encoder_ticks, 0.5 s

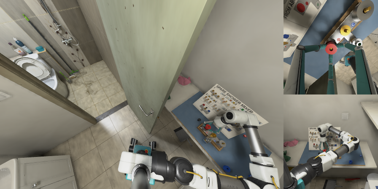R joints 93 99 -82 101 -89 97 39, 361 -545 959, 0 0 -100, -80 60 0, 32, tips 0 -22 197, 21 13 198, -18 10 198. Torso joints 318. Base. Camera 94 0 1827, 50 8 -86, 15 -99 -1
3102,3176,1114,3200,1038,3151,2489,32,0,-22,197,21,13,198,-18,10,198,318,0,0,2048

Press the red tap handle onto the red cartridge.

3102,3179,1116,3208,1037,3150,2494,31,0,11,185,-23,-14,176,25,-14,175,318,0,0,2048
